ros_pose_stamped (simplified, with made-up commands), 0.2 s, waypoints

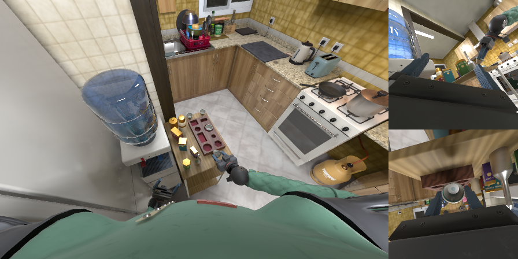R 460 -182 80, 79 29 -53, -35 94 0, 52. L 328 128 16, 41 -54 73, -18 -84 -52, 110. Base. Head -4 54. Camera 125 -9 833, 58 -4 -81, -7 -100 0
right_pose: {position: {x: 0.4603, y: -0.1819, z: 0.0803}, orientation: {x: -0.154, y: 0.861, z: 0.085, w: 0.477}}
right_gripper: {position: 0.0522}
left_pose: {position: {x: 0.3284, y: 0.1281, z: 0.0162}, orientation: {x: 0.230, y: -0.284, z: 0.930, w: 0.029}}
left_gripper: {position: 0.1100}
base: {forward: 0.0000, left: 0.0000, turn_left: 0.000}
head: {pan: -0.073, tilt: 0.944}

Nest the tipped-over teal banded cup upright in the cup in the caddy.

right_pose: {position: {x: 0.4889, y: -0.1792, z: 0.1005}, orientation: {x: -0.166, y: 0.899, z: 0.071, w: 0.399}}
right_gripper: {position: 0.0423}
left_pose: {position: {x: 0.3284, y: 0.1282, z: 0.0162}, orientation: {x: 0.230, y: -0.284, z: 0.930, w: 0.029}}
head: {pan: -0.071, tilt: 0.942}
